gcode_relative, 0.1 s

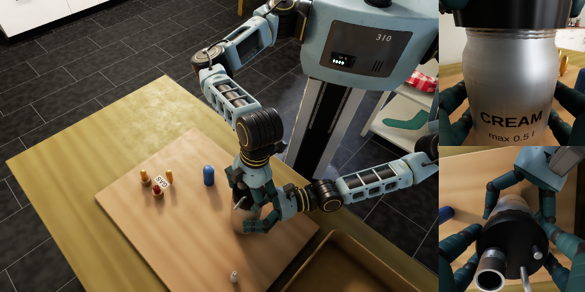R 553 -193 175, 1 0 -100, 57 82 0, 62, tips 19 -39 131, 19 40 131, -19 41 131, -19 -39 131. L 553 -196 78, 44 -89 -10, -90 -44 1, 70, tips 19 42 131, 19 -45 131, -19 -45 131, -19 42 131. Base. Camera 913 -150 793, -59 -19 -78, -31 95 0

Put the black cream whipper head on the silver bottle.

T1 G91 G1 X0.0 Y-0.1 Z0.8 A0.0 B0.0 C0.0 S47.1
T1 M100 (thumb) 1.0 -9.6 1.6
T1 M100 (index) -1.0 14.1 3.1
T1 M100 (middle) -1.0 14.1 3.4
T1 M100 (ring) -1.0 -14.4 3.4
T2 G91 G1 X0.0 Y0.0 Z0.0 A0.0 B0.0 C0.0 S55.4
